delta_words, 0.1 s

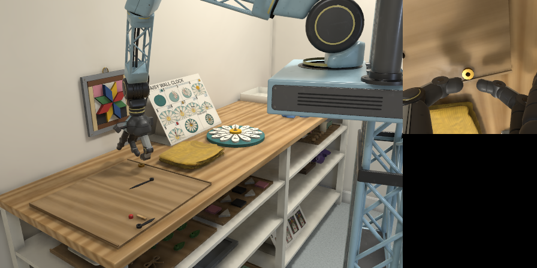R -258 535 1333, -2 100 2, -62 -3 78, 22, tips 0 -24 158, 30 122 159, 0 22 160, -30 124 157. Base. Camera 583, -1 32 95, 100 3 0

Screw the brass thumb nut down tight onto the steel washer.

R right 1 down 7 near 1 ccw 3 open 4t500497500i500504496m500502500r500500500 B500500500
